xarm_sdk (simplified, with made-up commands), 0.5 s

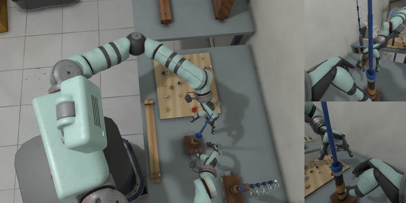R 493 -145 160, -8 70 -71, 99 12 0, 38, tips 13 14 104, 18 64 105, 4 65 105. L 520 -71 201, -45 -35 -82, -61 79 0, 59, tips 13 10 103, 13 -86 105, 5 -37 62. Base. Camera 225 -274 1305, 12 32 -94, 93 -37 0
right.set_servo_cartesian([493.0, -144.9, 159.5, -179.8, -44.9, 96.5])
right.set_gripper_position(396)
right.move_thumb(13.1, 14.3, 104.3)
right.move_index(17.7, 64.2, 105.5)
right.move_middle(3.6, 64.7, 105.5)
left.set_servo_cartesian([520.4, -71.1, 201.1, -179.9, -35.1, -142.4])
left.set_gripper_position(619)
left.move_thumb(13.0, 10.1, 103.4)
left.move_index(13.0, -85.6, 105.0)
left.move_middle(5.2, -36.7, 62.4)
base.move(0.0, 0.0, 0.0)

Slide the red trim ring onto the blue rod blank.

right.set_servo_cartesian([501.7, -165.2, 240.2, -179.9, -49.7, 93.8])
right.set_gripper_position(403)
right.move_thumb(12.9, 14.3, 104.2)
right.move_index(17.7, 64.1, 105.5)
right.move_middle(3.7, 64.9, 105.5)
left.set_servo_cartesian([540.8, -8.4, 155.6, -180.7, -32.8, -128.3])
left.set_gripper_position(365)
left.move_thumb(13.1, -3.5, 97.9)
left.move_index(13.1, -65.0, 91.9)
left.move_middle(5.2, -36.8, 62.5)
